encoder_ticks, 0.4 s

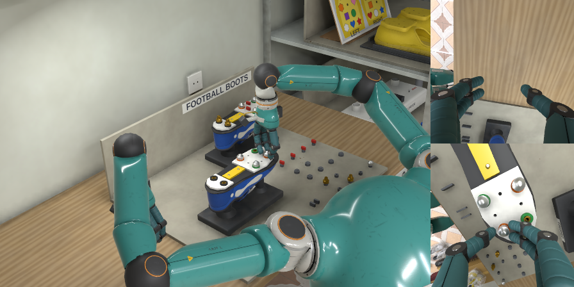R joints 137 43 -71 86 -71 102 -98, 494 -3 173, 0 0 -100, 99 -11 0, 21, tips 0 -19 146, 12 18 147, -12 19 147. L joints 141 122 -83 114 -68 112 49, 349 458 177, 0 -1 -100, 91 41 0, 62, tips 0 40 145, 12 -39 146, -12 -39 147. Torso joints 333. Base. Camera -741 850 1076, 76 -42 -50, -51 -86 -5
3608,2540,1235,3023,1242,3211,933,21,0,-19,146,12,18,147,-12,19,147,3657,3442,1105,3341,1277,3323,2606,62,0,40,145,12,-39,146,-12,-39,147,333,0,0,2048

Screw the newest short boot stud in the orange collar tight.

3596,2536,1254,3021,1231,3228,383,21,0,-20,146,12,18,147,-12,18,147,3657,3441,1106,3340,1277,3324,2606,63,0,41,145,12,-39,146,-12,-39,147,332,0,0,2048
